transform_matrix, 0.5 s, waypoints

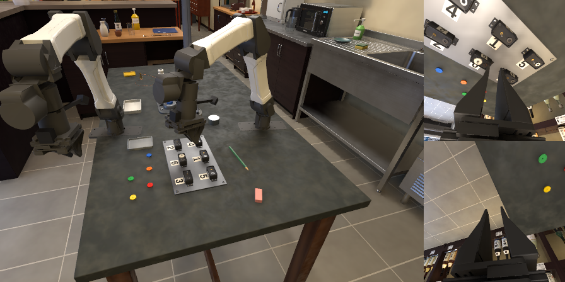R 380 -308 984, 6 0 -100, 1 100 0, 20. L 275 9 939, 12 -11 -99, 78 62 2, 16. Camera 920 -6 1375, -82 9 -56, 10 100 2
right matrix: -0.998 0.014 0.061 0.380 0.014 1.000 -0.001 -0.308 -0.061 0.000 -0.998 0.984; gripper: 0.020
left matrix: -0.611 0.783 0.117 0.275 0.776 0.622 -0.108 0.009 -0.157 0.025 -0.987 0.939; gripper: 0.016

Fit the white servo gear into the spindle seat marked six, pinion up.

right matrix: -0.998 0.015 0.061 0.380 0.015 1.000 0.000 -0.308 -0.060 0.001 -0.998 0.984
left matrix: -0.616 0.787 0.031 0.286 0.788 0.616 0.019 0.114 -0.004 0.036 -0.999 0.960
